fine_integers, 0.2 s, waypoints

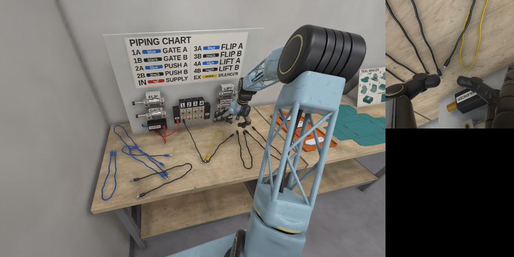R 714 -288 117, 16 0 -99, 62 78 10, 32, tips 0 -31 157, 30 122 160, 0 24 160, -30 125 157. Base. Head -16 40. Camera 22 180 750, 74 -21 -64, -28 -96 0
71366,-28846,11747,9907,28196,812,3168,0,-3059,15719,3034,12185,15959,0,2439,15988,-3034,12508,15660,0,0,0,-2810,6980

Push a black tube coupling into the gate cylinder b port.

70186,-31596,9534,11594,27308,26,2027,0,-2259,15519,3034,12185,15859,0,1539,15588,-3034,12108,15960,8,0,-1,-2815,6983
